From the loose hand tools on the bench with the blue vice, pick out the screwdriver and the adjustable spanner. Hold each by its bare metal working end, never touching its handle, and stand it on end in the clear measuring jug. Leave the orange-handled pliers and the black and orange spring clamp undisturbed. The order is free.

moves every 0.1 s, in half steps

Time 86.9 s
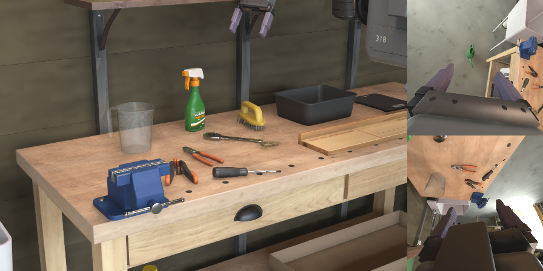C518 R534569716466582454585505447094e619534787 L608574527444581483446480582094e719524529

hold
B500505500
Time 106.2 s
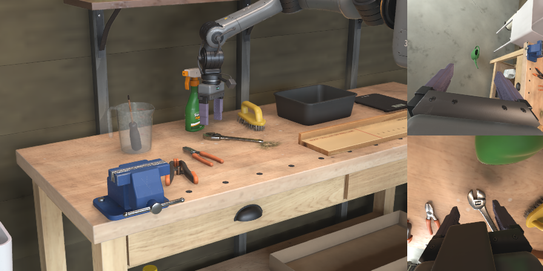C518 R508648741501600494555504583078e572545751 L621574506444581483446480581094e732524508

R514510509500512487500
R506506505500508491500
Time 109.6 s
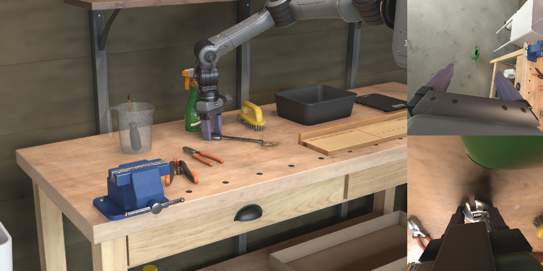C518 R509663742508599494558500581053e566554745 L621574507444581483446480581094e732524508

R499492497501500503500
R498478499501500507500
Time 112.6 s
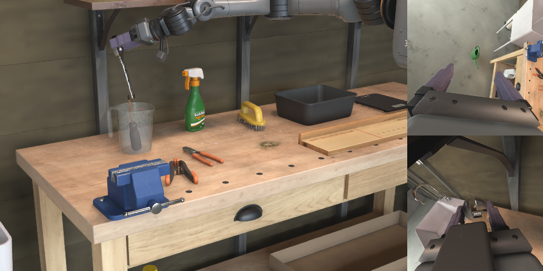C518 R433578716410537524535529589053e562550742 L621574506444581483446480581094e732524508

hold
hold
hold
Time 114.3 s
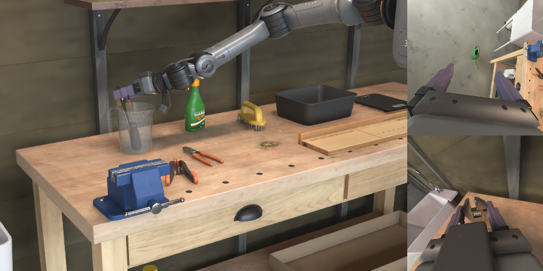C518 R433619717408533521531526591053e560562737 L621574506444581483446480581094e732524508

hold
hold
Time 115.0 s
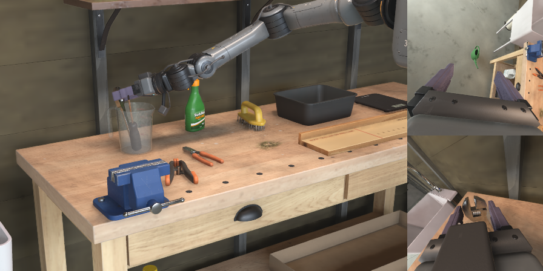C518 R433620718408533522531526592068e559563736 L621574506444581483446480581094e732524508

hold
hold
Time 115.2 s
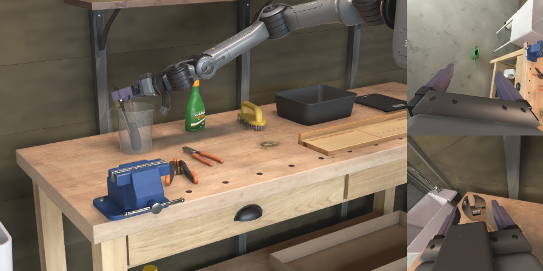C518 R433620717408533522531526592074e559563736 L621574506444581483446480581094e732524508

R503498499
R510494498
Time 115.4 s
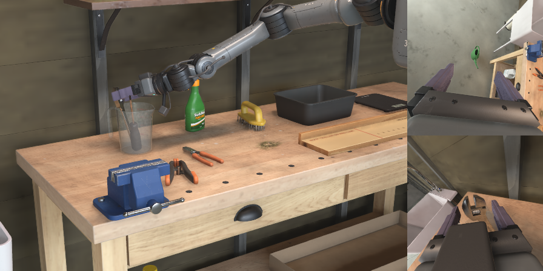C518 R433619717408533522531526592074e559563736 L621574506444581483446480581094e732524508

R518486495
R532476489499500497500
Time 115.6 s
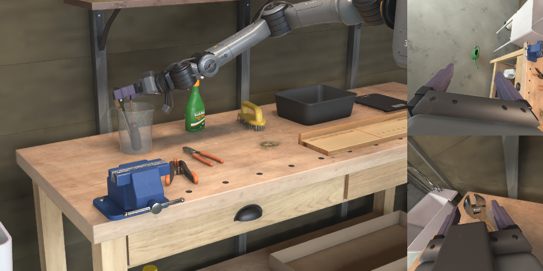C518 R436618716408533522531525592074e560561738 L621574506444581483446480581094e732524508

R547466480
R562462468498498495500
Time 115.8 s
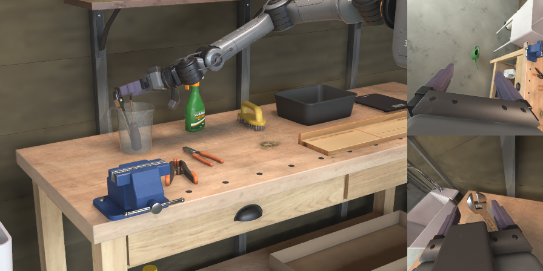C518 R442614714409535521531526592074e563557742 L621574507444581483446480581094e732524508

R568464455497496492500
R561474452495496491500
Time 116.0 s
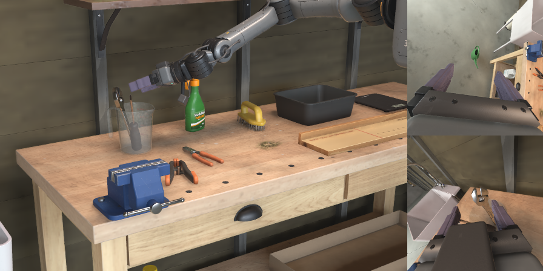C518 R450610709409538519530526592074e566553745 L621574507444581483446480581094e732524508

R549486453495496491500
R535494464497498492500
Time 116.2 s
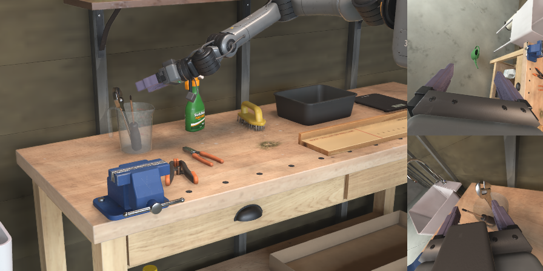C518 R455609704410541517530526592074e567550747 L621574506444581483446480581094e732524508

R520496476498500495500
R508498488
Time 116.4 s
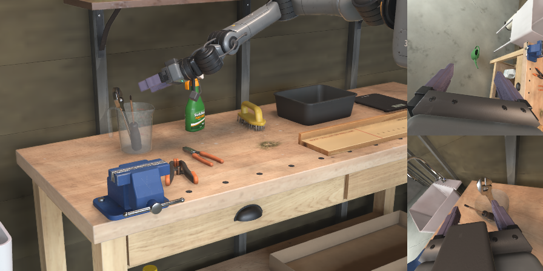C518 R456608702411542517530526592074e568550747 L621574506444581483446480581094e732524508

hold
R500500500
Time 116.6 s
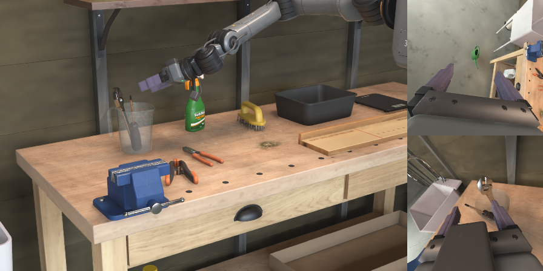C518 R456608702411543517530526592074e567550747 L621574506444581483446480581094e732524508

hold
hold
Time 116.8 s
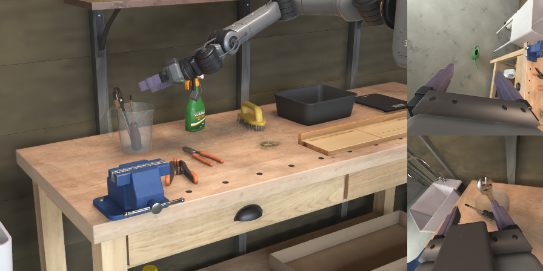C518 R456608702411543517530526592074e567550747 L621574506444581483446480581094e732524508

hold
hold
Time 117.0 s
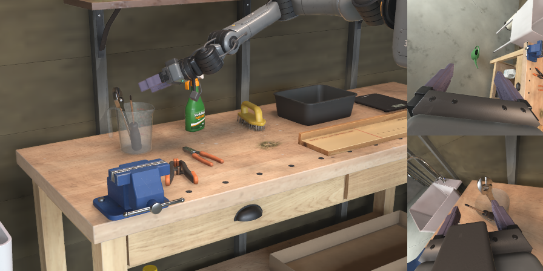C518 R456608702411543517530526592074e567550747 L621574506444581483446480581094e732524508

hold
hold
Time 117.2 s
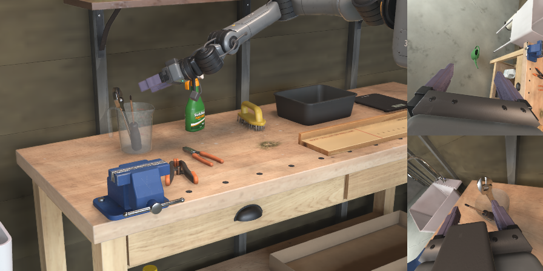C518 R456608702411543517530526592074e567550747 L621574506444581483446480581094e732524508

done
